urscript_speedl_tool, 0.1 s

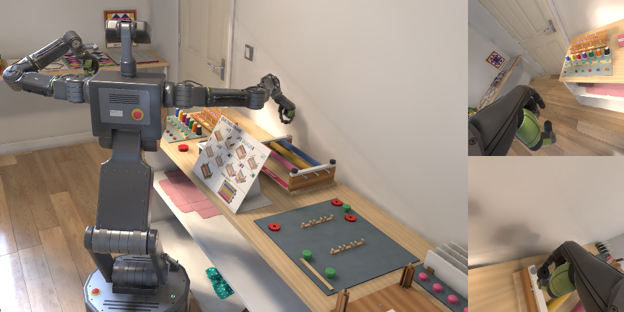R 315 870 2209, 0 100 -1, 96 -1 -27, 11, tips 15 28 124, 15 64 125, 6 44 63, -10 43 56, -22 42 51. L -648 692 2203, 1 100 0, -29 0 -96, 16, tips 17 -26 107, 17 -69 108, 6 -44 74, -10 -40 66, -22 -39 60. Base. Camera 1857, 3 44 90, 100 -6 0

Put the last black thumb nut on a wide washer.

speedl(in_tool([-0.012, 0.022, 0.007, 0.02, 0.01, 0.00]), a=5) # right
rq_move(255) # right
set_thumb([0.000, 0.000, 0.000]) # right
set_index([0.000, 0.000, 0.000]) # right
set_middle([0.000, 0.000, 0.000]) # right
set_ring([0.000, 0.000, 0.000]) # right
set_little([0.000, 0.000, 0.000]) # right
speedl(in_tool([0.028, 0.013, -0.012, 0.01, -0.02, 0.00]), a=5) # left
rq_move(213) # left
set_thumb([0.000, 0.000, 0.000]) # left
set_index([0.000, 0.000, 0.000]) # left
set_middle([0.000, 0.000, 0.000]) # left
set_ring([0.000, 0.000, 0.000]) # left
set_little([0.000, 0.000, 0.000]) # left
set_base([-0.013, -0.009, -0.01])
